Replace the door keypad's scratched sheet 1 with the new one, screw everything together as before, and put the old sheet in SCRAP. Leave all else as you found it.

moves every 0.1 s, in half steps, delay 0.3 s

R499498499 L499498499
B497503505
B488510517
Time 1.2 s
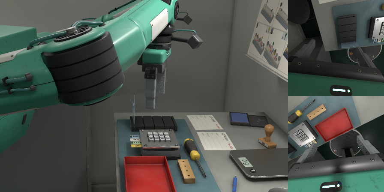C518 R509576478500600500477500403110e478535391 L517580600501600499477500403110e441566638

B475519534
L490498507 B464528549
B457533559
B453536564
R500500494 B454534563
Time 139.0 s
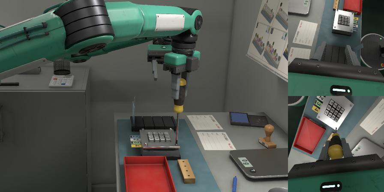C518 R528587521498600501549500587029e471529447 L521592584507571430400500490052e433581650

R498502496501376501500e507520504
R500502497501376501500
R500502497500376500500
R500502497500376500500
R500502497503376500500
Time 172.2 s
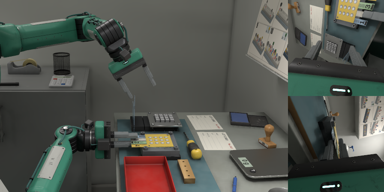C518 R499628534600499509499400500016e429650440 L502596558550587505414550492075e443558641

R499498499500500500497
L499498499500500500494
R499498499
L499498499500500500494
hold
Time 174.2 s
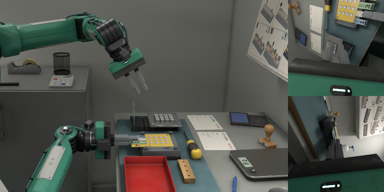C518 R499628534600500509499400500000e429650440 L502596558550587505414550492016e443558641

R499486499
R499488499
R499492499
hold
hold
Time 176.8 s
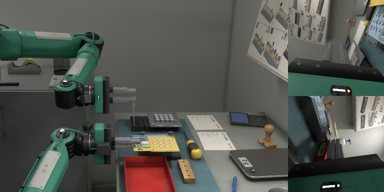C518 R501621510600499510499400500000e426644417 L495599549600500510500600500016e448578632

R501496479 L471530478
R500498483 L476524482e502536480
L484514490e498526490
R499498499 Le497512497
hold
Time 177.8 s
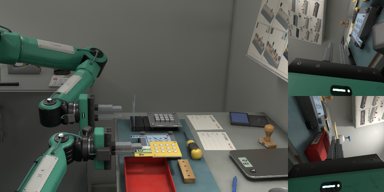C518 R502620503600499510499400500000e425641410 L486609542600500510500600501016e450589625

R499498501
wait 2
L499514499e490526504
L500532497e479552508
L501552499e468574508
L503564497e458584509
L508570497e459576505
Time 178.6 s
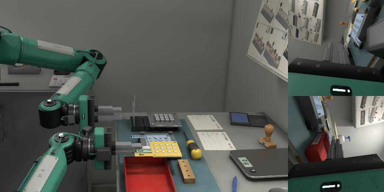C518 R502620503600499510499400500000e425642410 L486611542600500510500600501016e450591625

L516562498e472550498
L524542501e489520497
L531522502e499502499
L531508502500500500500e503494500
L528502502
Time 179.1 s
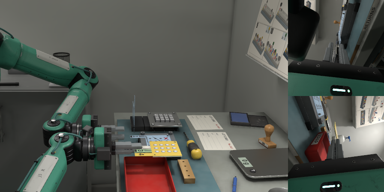C518 R502620503600499510499400500000e425642410 L490628541600500510500600501016e441609626

L526500502
L521498501
L513498501
hold
hold
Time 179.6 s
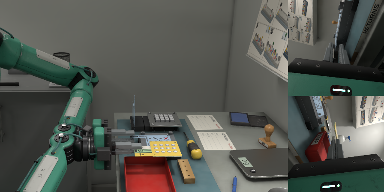C518 R502620503600499510499400500000e425642410 L498630542599500510500600501016e441608626

L497496500
L497496500500500500494
hold
L499496499500500500497
hold
L497498500500500500497
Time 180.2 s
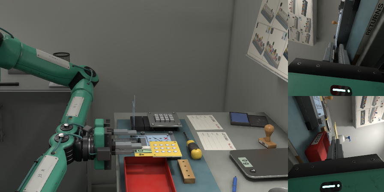C518 R502620503600499510499400500000e425642410 L498630542599500510500600501010e441608626

L499498501
hold
hold
hold
hold
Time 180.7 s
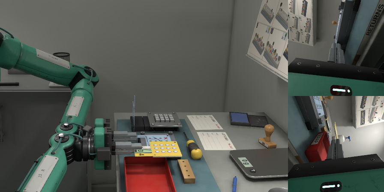C518 R502620503600499510499400500000e425642410 L498629542600500510500600501000e441608626

hold
hold
L499500501
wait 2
L499498501
hold
L499494501
L499488501
L499484501
L499484501
L499486501
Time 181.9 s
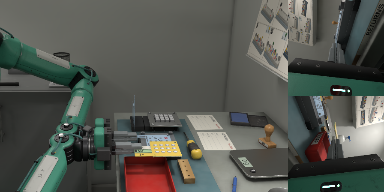C518 R502620503600499510499400500000e425642410 L498629542600500510500600501000e441607626

L497488500
hold
hold
hold
L500478500e507486501
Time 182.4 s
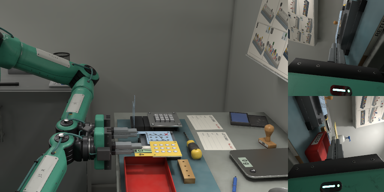C518 R502620503600499510499400500000e425642410 L498626542599500510500600501000e442606627

L500458500500500503500e511474505
L502438504499500516500e512460514
L503430508496500530500e510452518
L507436513497500544500e508448521
L507452513497500552500e508450518
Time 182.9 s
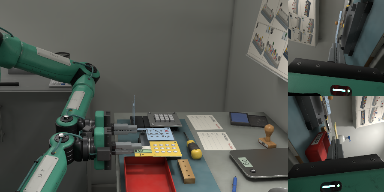C518 R502620503600499510499400500000e425642410 L498621542599502510497600501000e443602628

L507464515496500557500e507450513
L506470514494498558500
L506472517494498561500
L506474520494500561500
L505476524494500561500
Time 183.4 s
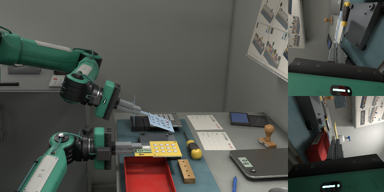C518 R502620503600499510499400500000e425642410 L501607546589544509456590497000e446589632

L505478527494500561500
L506478528494500561500e510464496
L508480532496500560500e510442498
L508478538496500557500e504426507
Re500500500 L505480549494500555500e499422510
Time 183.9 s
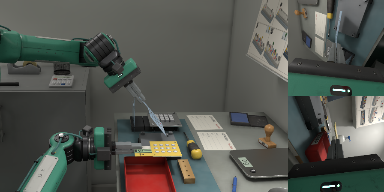C518 R502620503600499510499400500000e425642410 L502601551557582506419558492000e447581633

Re500502500 L502482568495498548500e489436520
Re501502501 L498486586497498538500e477448533
L492494601498500523500e462470549
L490502609499500510500e452496559
Re503500503 L487514604e449510556
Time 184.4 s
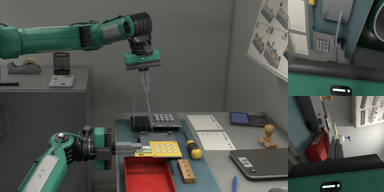C518 R502620503600499510499400500000e425642410 L505596565507600501401507490000e446562637

L489522589
L493532557
L496530524
L496522504
hold
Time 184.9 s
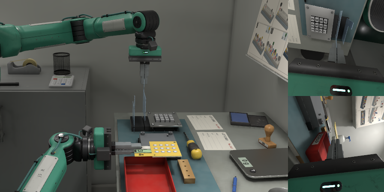C518 R502620503600499510499400500000e425642410 L502599591500600500400500490000e434563651

hold
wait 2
L498498496
L498496496
hold
hold
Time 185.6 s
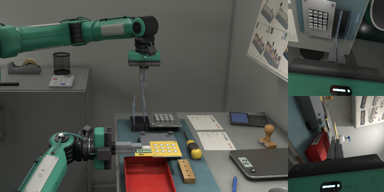C518 R502620503600499510499400500000e425642410 L502603592500600500400500490000e433564651

L499498499
hold
L497502500
L493506502496500499500
L492508503493500499500
L493508504494500500500
L496508504496500502500
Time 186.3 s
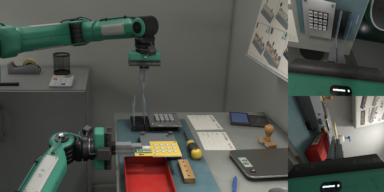C518 R502620503600499510499400500000e425642410 L502603592500600500400500490000e432565652

L499506501497500500500
L499504499
hold
hold
hold
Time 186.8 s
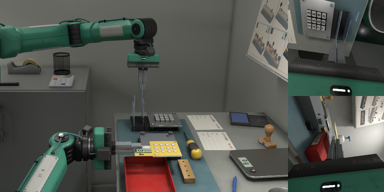C518 R502620503600499510499400500000e425642410 L501605593500600496400500490000e431566653

L499500499
L501500499
L504500498
L504502498
L504502498
L504502498
L503502500
